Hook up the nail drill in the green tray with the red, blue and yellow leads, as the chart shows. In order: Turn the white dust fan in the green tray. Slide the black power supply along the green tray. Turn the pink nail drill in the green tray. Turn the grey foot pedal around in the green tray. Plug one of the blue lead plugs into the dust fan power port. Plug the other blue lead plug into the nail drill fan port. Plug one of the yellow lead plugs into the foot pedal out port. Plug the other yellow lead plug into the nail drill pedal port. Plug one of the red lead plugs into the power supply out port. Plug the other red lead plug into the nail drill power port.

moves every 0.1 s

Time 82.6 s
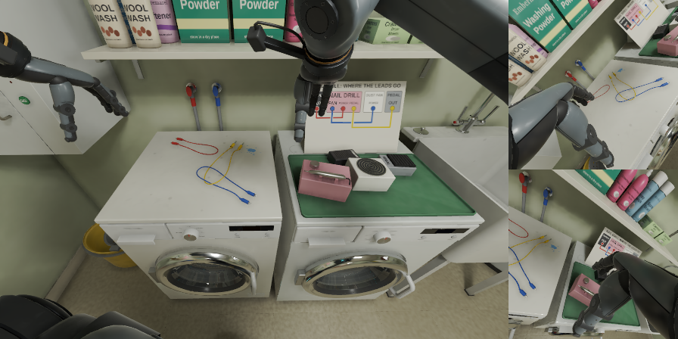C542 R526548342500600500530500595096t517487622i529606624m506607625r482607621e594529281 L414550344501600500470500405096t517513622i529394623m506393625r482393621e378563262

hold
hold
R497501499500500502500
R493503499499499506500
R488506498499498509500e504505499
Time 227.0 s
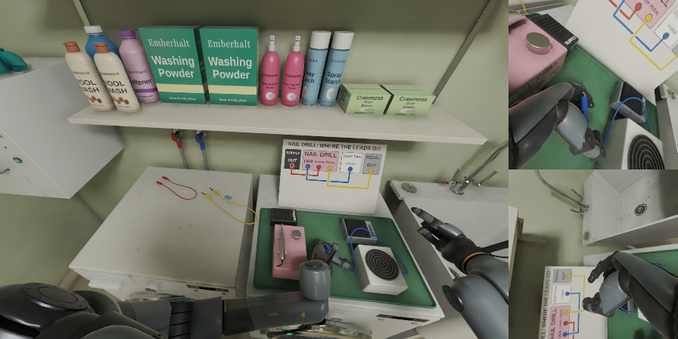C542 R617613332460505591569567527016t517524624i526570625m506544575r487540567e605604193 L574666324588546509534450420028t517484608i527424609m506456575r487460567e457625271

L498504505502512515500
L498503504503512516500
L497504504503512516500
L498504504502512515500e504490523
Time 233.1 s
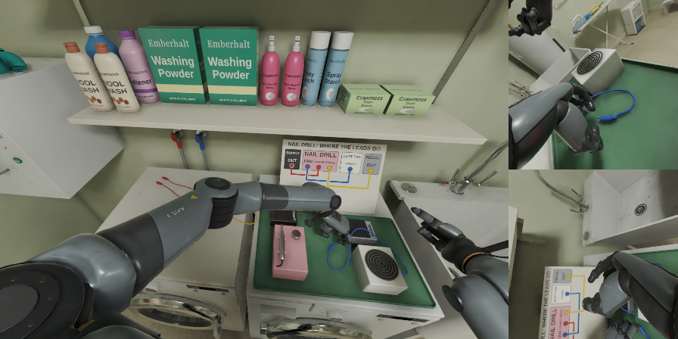C542 R617613332460504591569567527016t517524624i526570625m506544575r487540567e604604193 L574667341503600498405504532014t517475607i526432609m506456575r487460567e479582316

hold
L500500500
L501501499501502499500
L502505497504506497500
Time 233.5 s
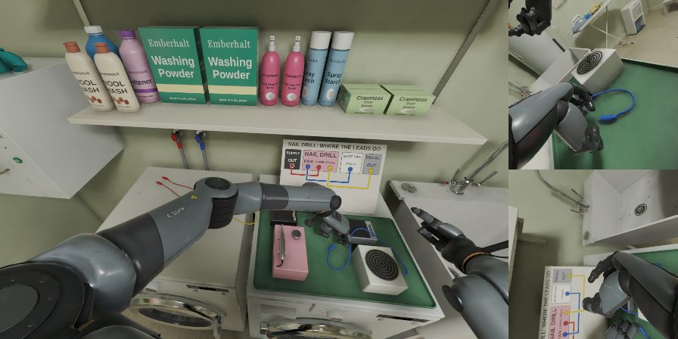C542 R617613332460505591569567527016t517524624i526570625m506544575r487540567e605604193 L574667341504600498406504533014t517475607i526432609m506456575r487460567e479582316

L503509495507511494500
L504511494510514491500
L504512495511514491500
L503513496507510494500
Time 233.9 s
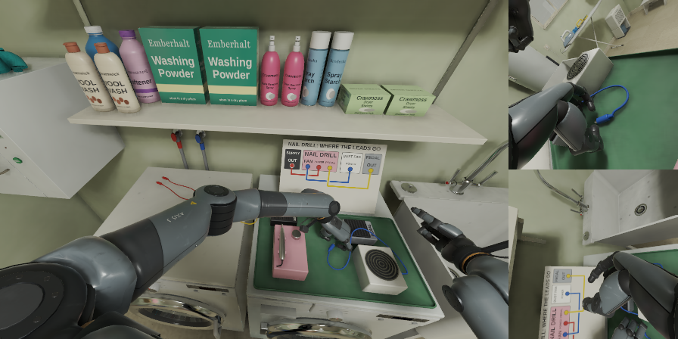C542 R617613332460505591569567527016t517524624i526570625m506544575r487540567e605604193 L576672339515598510414508551014t517475607i526432609m506456575r487460567e478586314

L502512498504505496500
L501511499
L500509500
L500505499
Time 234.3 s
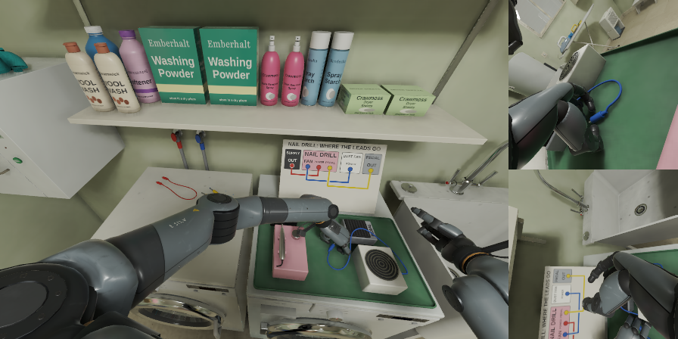C542 R617613332460504591569567527016t517524624i526570625m506544575r487540567e605604193 L576676339519597513417509555014t517475607i526432609m506456575r487460567e480589311

L500504499
hold
hold
L500502499t501498501i500503500
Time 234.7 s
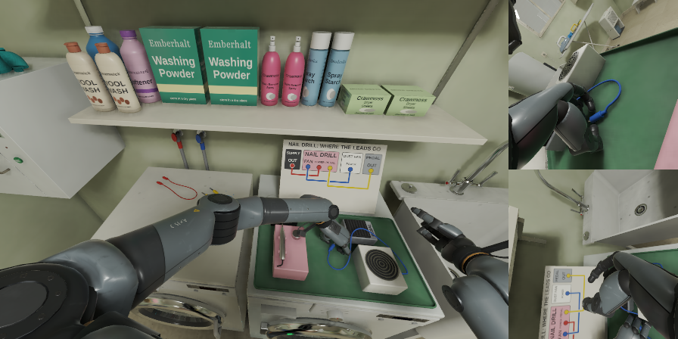C542 R617613332460504591569567527016t517524624i526570625m506544575r487540567e605604193 L577676339519597513417509555014t517475607i526432609m506456575r487460567e481589311

L499500499t500496501i499505500
hold
L500501500i500505500
Lt501497500i500505500
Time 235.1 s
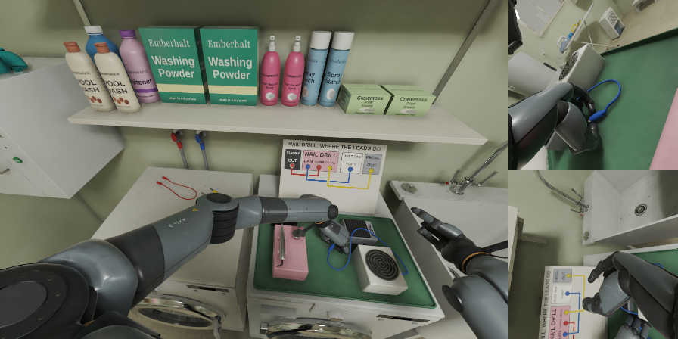C542 R617613332460504591569567527016t517524624i526570625m506544575r487540567e605604193 L576676339519597513417509555008t517472607i525438609m506456575r487460567e480589311

Li500505500
Lt500497500i499505500
Lt500497500i499505500
L500501499t500497500i499505500
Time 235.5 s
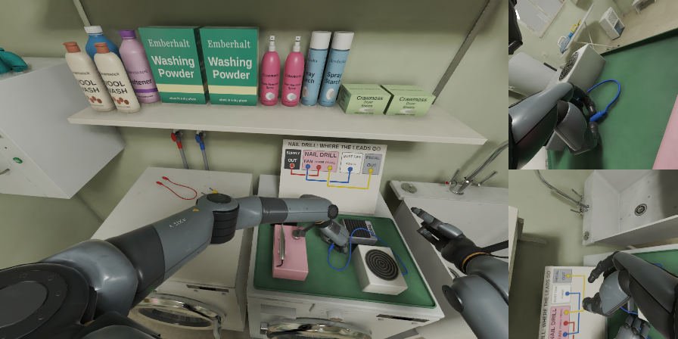C542 R617613332460504591569567527016t517524624i526570625m506544575r487540567e605604193 L576676339519597513417509555002t517469607i525444609m506456575r487460567e480589311

Lt500501500i500501500
Lt501498499i500502498m500500499r500500499
Lt501495498i500504497m500500497r500500497
Lt502493498i500505497
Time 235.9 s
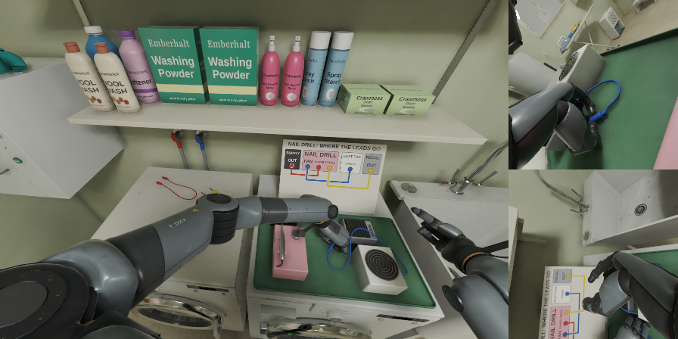C542 R617613332460504591569567527016t517524624i526570625m506544575r487540567e605604193 L576676339519597513417509555001t517469607i525445608m506456573r487460565e480589311

Lt501494498m500500497r500500497
L500499499t501493498i499506497m500500497r500500497
L500490500m500500497r500500497e495492508
L500480500500500501500t502495499i500506498m500500497r500500497
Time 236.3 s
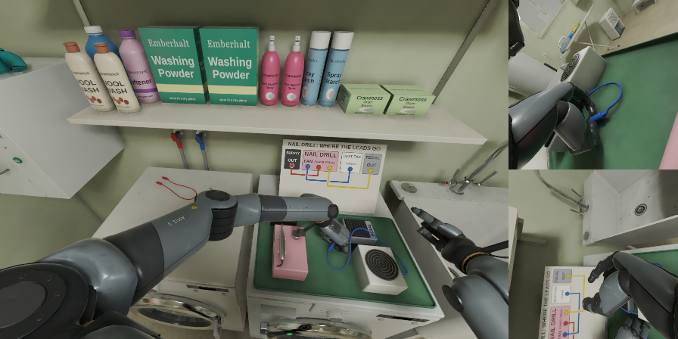C542 R617613332460504591569567527016t517524624i526570625m506544575r487540567e604604193 L576673339519597513417509555000t516467607i525445608m506456569r487460561e479588312

L501470499500496505500i500505498m500500497r500500497
L502464496501491509500t502496499m500500497
L503461494502485511500t501497499i500504498m500500497r500499498
L503463492503480512500t501496498e504450515
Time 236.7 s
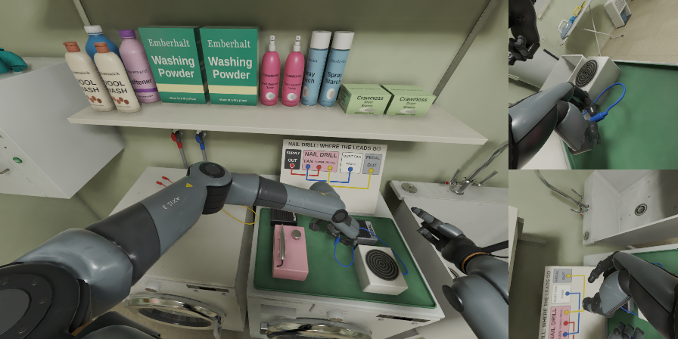C542 R617613332460504591569567527016t517524624i526570625m506544575r487540567e605604193 L577658337504599516409496541001t517468607i525446609m506456566r487459558e476575320

L503466492504478509500t501495498i499505497m500499498r500499499e504451510
L503468493506477505500t502494498r500499499
R496501498496496499500 L502472494506476500500t502494497i500506496
R493501497492492499500 L501475494506476496500t502493497m500500499r500499499
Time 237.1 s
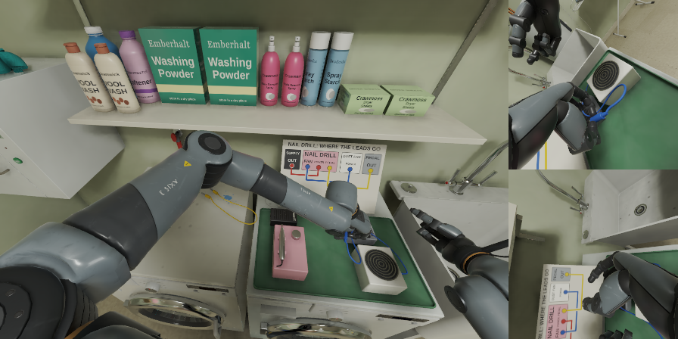C542 R615614331456508589568568527016t517524624i526570625m506544575r487540567e606602193 L577645334491597523401489508001t517468607i525446609m506455564r487458557e476559323

R490501497489490498500 L501478494507477492500t502492497i500508496
R488502497488488498500 L501479495507479489500
R487503495486487497500 L501482496506480487500
R485503495485486497500 L500485497505481485500
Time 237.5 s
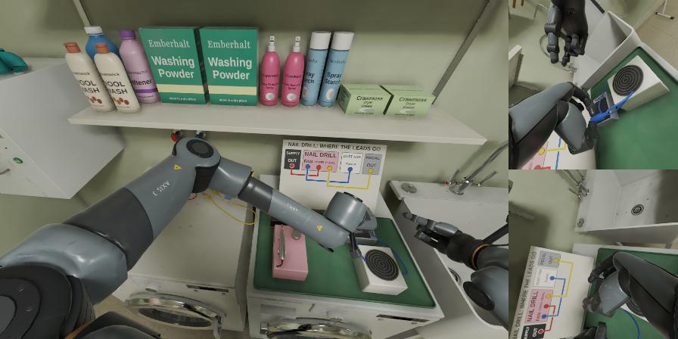C542 R610616329442526577566570526016t517524624i526570625m506544575r487540567e618586194 L578636332498595530403506477000t516467607i525446609m506455563r486457557e470563325

R482503495485486497500 L499487496505483483500
R480504494485486497500 L499489497505485481500
R480505493484485498500 L498492498504486480500
R480505494484485498500 L498494498503487479500
